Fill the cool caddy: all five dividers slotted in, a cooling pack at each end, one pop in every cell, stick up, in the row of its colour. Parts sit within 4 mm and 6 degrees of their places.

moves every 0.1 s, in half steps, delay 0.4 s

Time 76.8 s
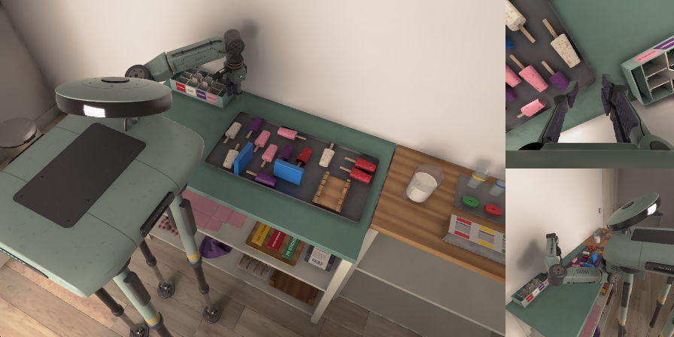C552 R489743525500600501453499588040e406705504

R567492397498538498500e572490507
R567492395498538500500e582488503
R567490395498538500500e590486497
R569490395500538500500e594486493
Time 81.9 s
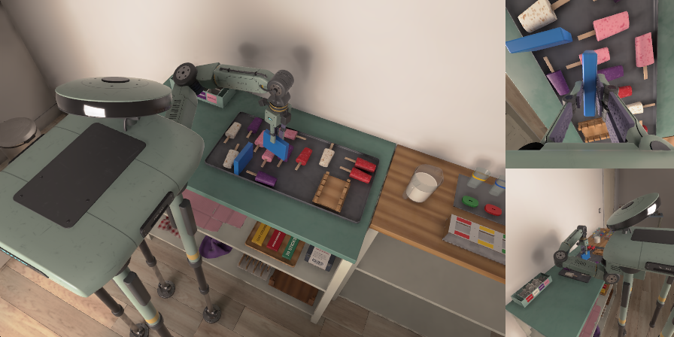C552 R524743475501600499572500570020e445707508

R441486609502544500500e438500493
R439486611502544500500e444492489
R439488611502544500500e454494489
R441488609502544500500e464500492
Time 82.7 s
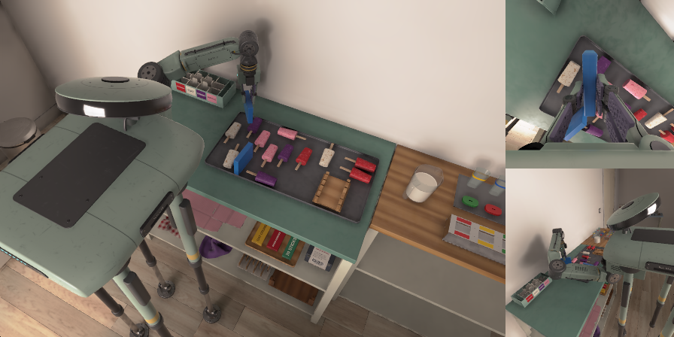C552 R496738526500600499600500508020e412706506

R445494603502542500500e512508506
R451500595502538502500e518508506
R465512570502528502500e516510508
R479526542502518500500e502514506
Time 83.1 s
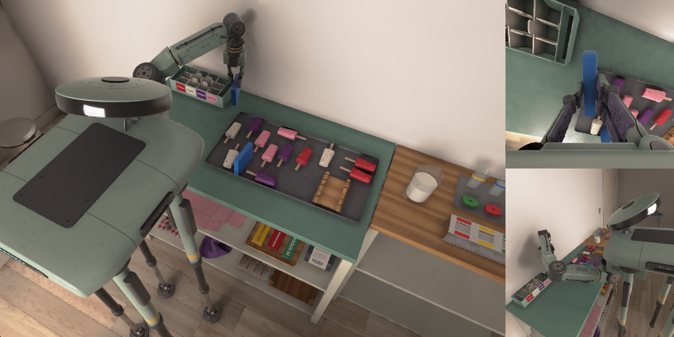C552 R484735546500600499598499480020e410705505

R492528520
R498520506
hold
hold
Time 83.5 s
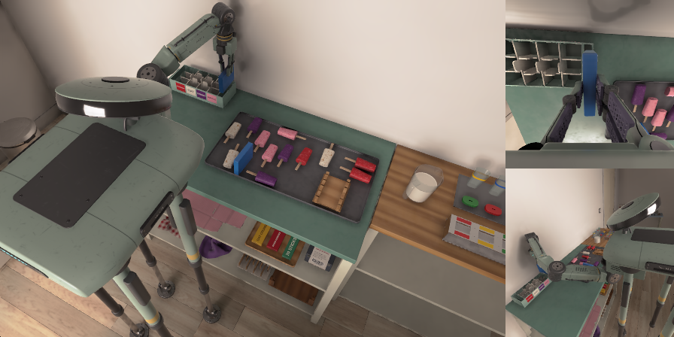C552 R474737564500600499591500458020e412707507

R502498500
hold
hold
R502500498498500500500
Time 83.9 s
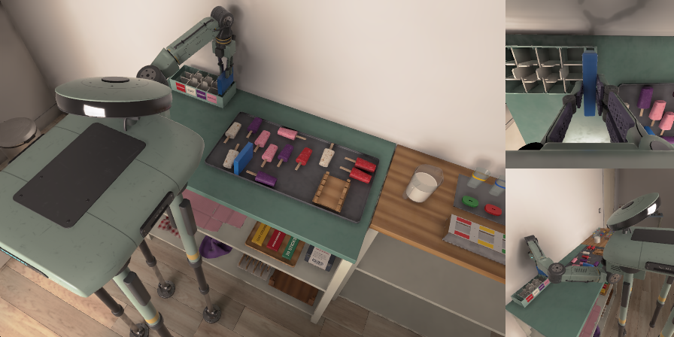C552 R474740566500600500590500456020e411710507

R502502498
R502504500498502502500
R500504500
R500506500500500500500
R500508500
hold
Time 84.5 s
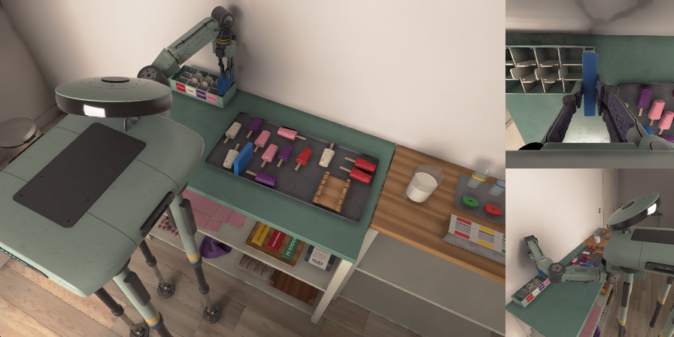C552 R474741565500600499589500455020e412710508

hold
hold
R500510498
R500524500
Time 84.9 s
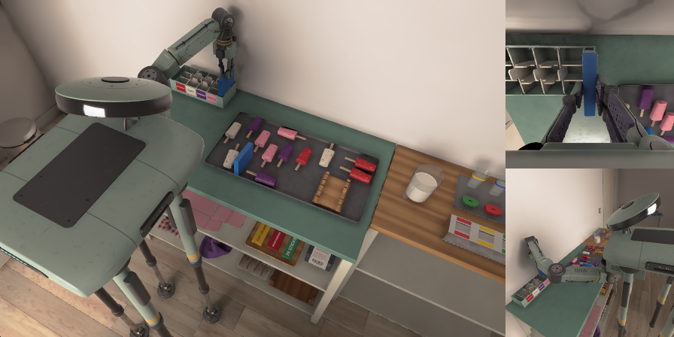C552 R474743565500600499589500455020e412711508

R500540500
R500546500e488520502
R500544500e490516502
R500538500
R500528500
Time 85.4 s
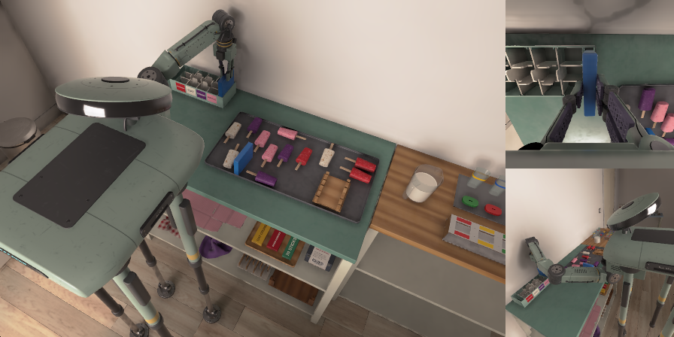C552 R474746565500600499589500455020e411714508

R498516500
hold
R500500498
hold
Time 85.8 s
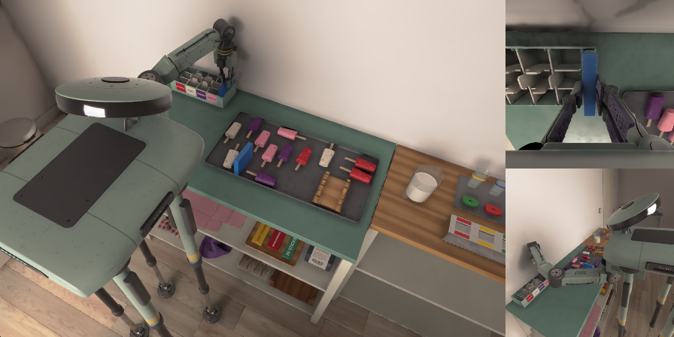C552 R474756565500600499589500455020e408718509

hold
R500500500500500500510
hold
hold
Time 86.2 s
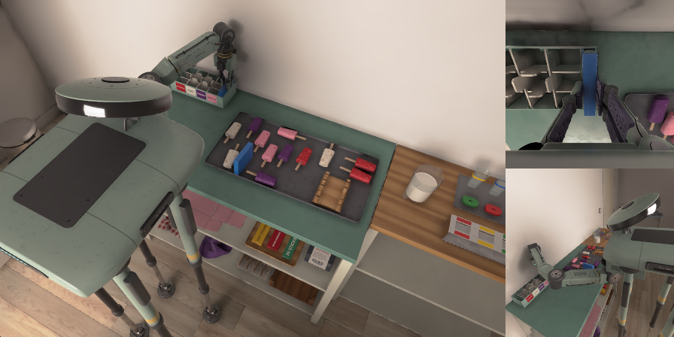C552 R474757565500600499589500455020e408718509

hold
hold
hold
R500490500
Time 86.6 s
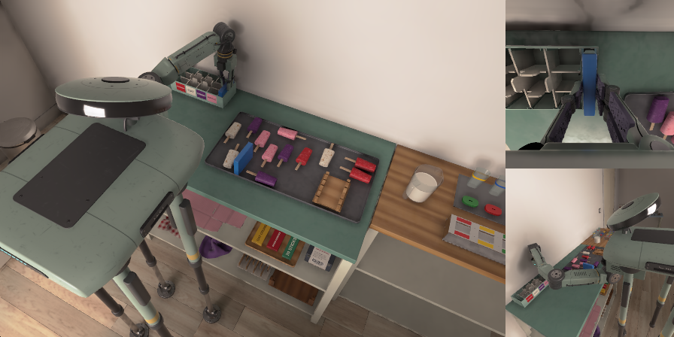C552 R474757565500600499589500455029e408718509

R500480500
R498464498
R496454494e502474494
R492462486e494462490
R490476480e480466484
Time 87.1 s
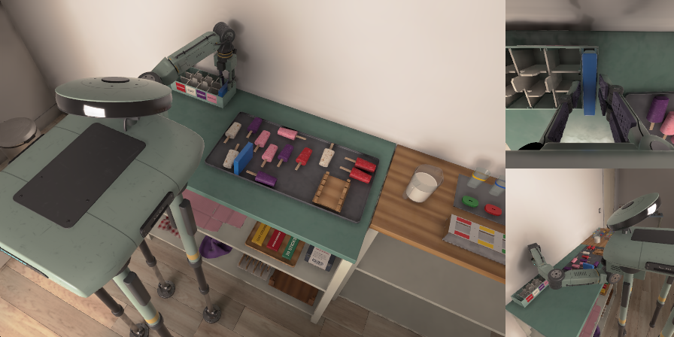C552 R474756565500600499589500455031e408717509

R490490482e482478488
R494498488
R496500494
hold
